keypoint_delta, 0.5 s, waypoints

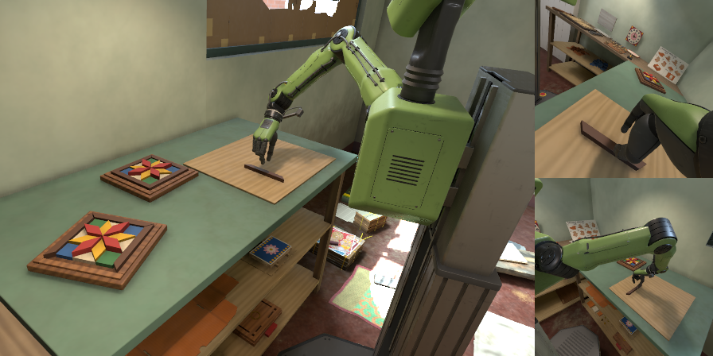R 39 506 1093, 3 100 -9, -51 -7 -86, 12, tips 15 28 124, 15 66 125, 7 44 74, -10 40 66. Base. Camera 572, 4 47 88, 100 -9 0

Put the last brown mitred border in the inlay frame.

R503540485499499528491504523t501498500i500502500m500500500r500500500 B500500500
